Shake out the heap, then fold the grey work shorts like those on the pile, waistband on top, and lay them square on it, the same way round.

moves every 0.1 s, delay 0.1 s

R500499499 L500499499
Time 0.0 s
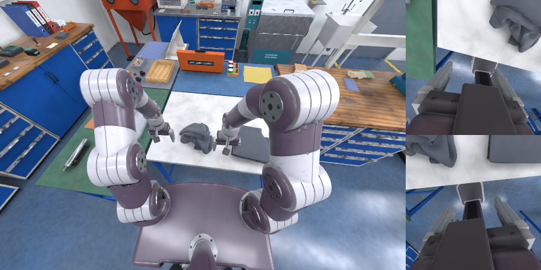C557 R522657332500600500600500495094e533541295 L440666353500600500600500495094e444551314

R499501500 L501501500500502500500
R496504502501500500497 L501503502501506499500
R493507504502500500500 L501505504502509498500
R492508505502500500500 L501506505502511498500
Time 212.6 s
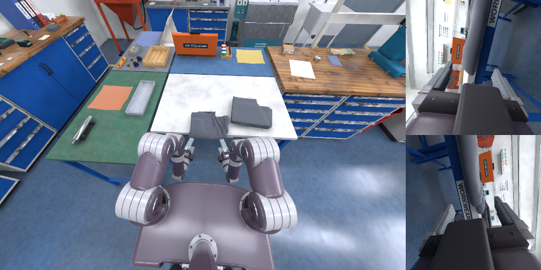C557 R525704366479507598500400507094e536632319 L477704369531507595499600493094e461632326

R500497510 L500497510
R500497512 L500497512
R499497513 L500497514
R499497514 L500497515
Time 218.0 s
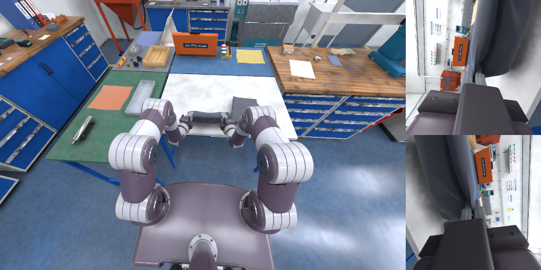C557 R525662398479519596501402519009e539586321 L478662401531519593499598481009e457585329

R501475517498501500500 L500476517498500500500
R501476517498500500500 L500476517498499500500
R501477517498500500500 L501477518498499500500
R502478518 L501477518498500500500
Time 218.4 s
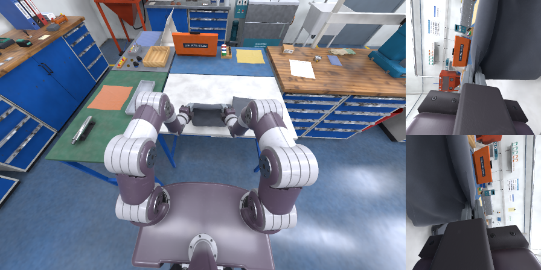C557 R525650407479522595501403523009e539576319 L479650410531522593499597477009e456575327

R502478518499500500500 L500479518
R501479518498500500500 L500480518498500501500
R501481517 L500481517
R501483515499500500500 L500482515499500500500
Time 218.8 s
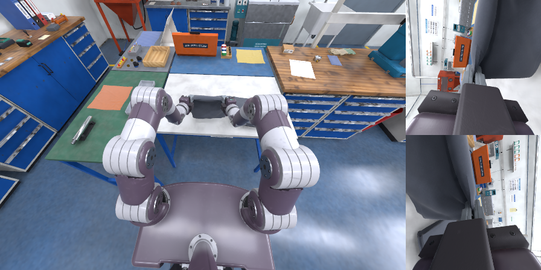C557 R526642415479525595501403525009e540572319 L479642419531525592498597475009e456570326

R501484514 L500484514
R501485513 L500485514
R501486513499500500500 L500487513
R501488512 L500488511499500500500
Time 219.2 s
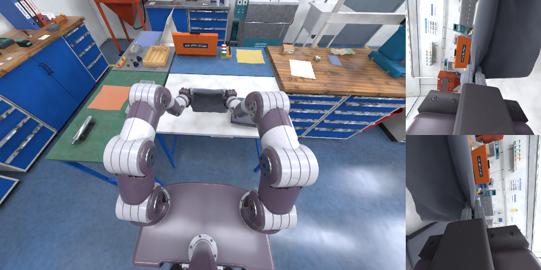C557 R526637421479525594502404526009e540571320 L479637425531525592499597474009e455569326

R501489511 L501488511
R501489509 L500490510
R501491508 L500491508
R501492507 L500492506
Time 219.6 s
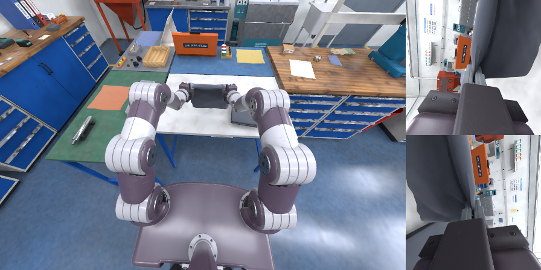C557 R526632427479526594501404527009e541570321 L480633430531526591499596473009e455569327

R501495503 L500494503
hold
hold
hold
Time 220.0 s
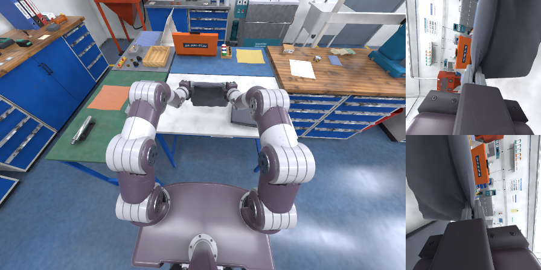C557 R526631428479526594502404527009e541570321 L480631431531526591499596473009e455569327

R500498499 L500499499
hold
hold
hold
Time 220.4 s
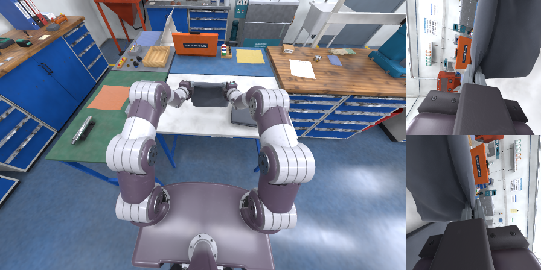C557 R526631429479526594502404527009e541570321 L480631432531526591499596473009e455569327

hold
hold
hold
hold
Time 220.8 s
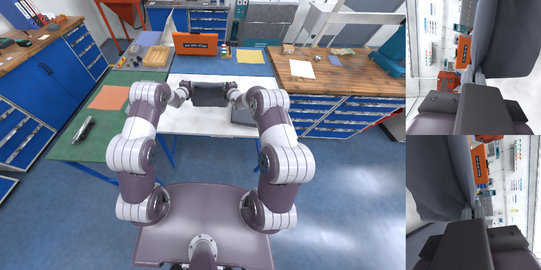C557 R526631429479526594502404527009e541570321 L480631432531526591499596473009e455569327

hold
hold
hold
hold
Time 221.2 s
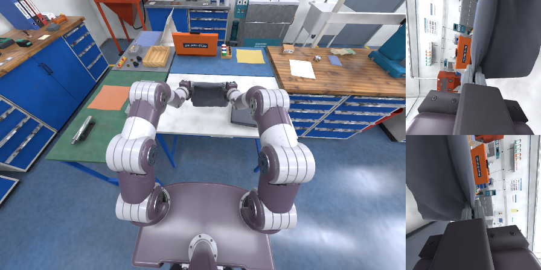C557 R526631429479526594502404527009e541570321 L480631431531526591499596473009e455569327

hold
hold
hold
hold
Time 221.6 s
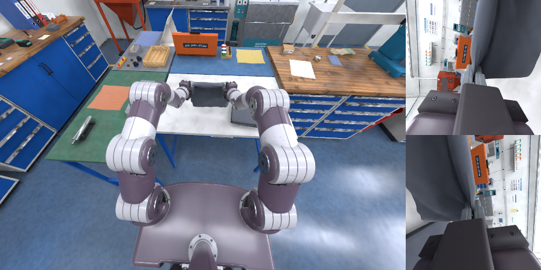C557 R526631429479526594502404527009e541570321 L480631431531526591499596473009e455569327

hold
hold
hold
hold
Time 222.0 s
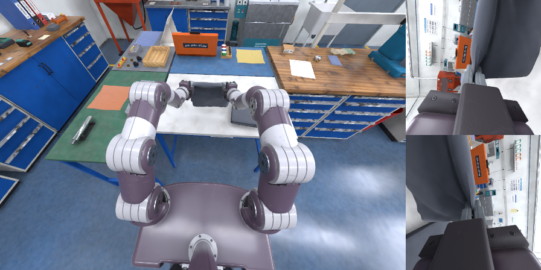C557 R526631429479526594502404527009e541570321 L480631432531526591499596473009e455569327

hold
hold
hold
hold
hold
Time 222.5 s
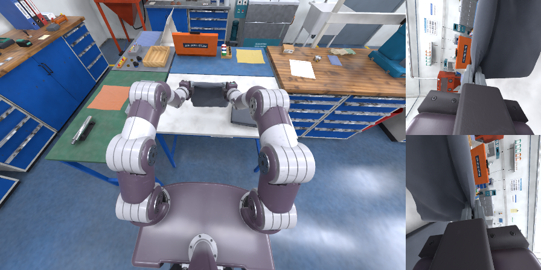C557 R526631429479526594502404527009e541570321 L480631431531526591499596473009e455569327

hold
hold
hold
B501499500
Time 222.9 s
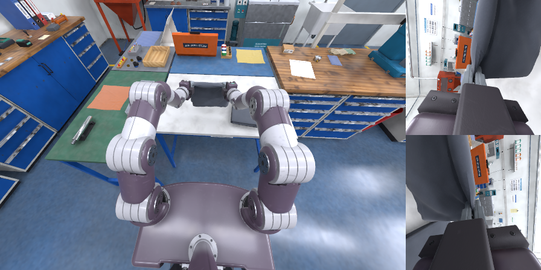C557 R526631429479526594502404527009e541570321 L480631432531526591499596473009e455569327

B505495499
B512487496
B519479494
L504501502499500501500 B526471493
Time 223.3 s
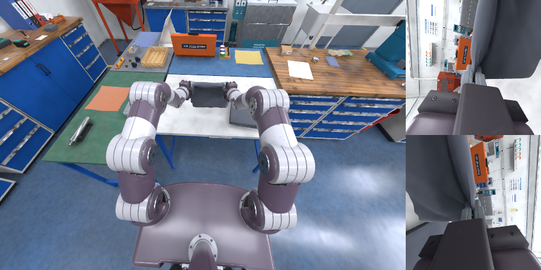C557 R527631429479526594501404527009e541570322 L481631432531526591499596473009e456569328

B532465491
B537460489
R501498498500500500500 B541456488
B543453488
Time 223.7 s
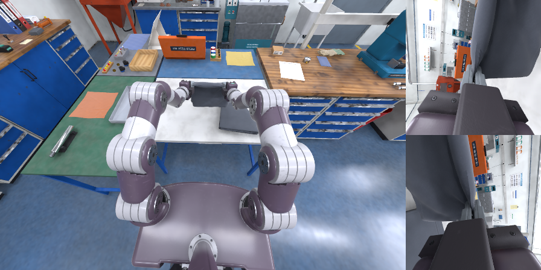C557 R527631429479526594501404527009e538570320 L480631432531527591498596472009e453569325

L501498498 B544452488
B543452488
B542454488
B538458489
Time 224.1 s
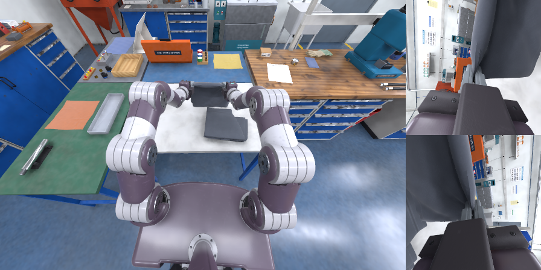C557 R526631428479526594502404527009e538570319 L480631431531527591498596472009e452568324

B535462490
B529468491
B523474493
B517482495
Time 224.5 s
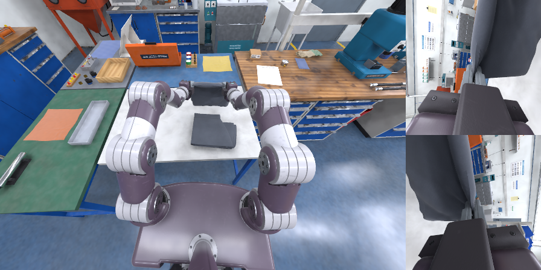C557 R526631428479527594502404527009e538570319 L479631431531527591498596472009e452568325

B509490497
hold
hold
hold
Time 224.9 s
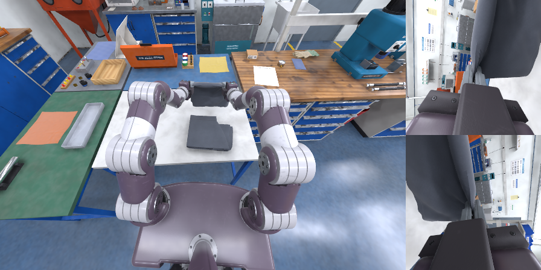C557 R526631428479526594501404527009e540570321 L480631431531527591498596473009e455568327

hold
hold
hold
hold
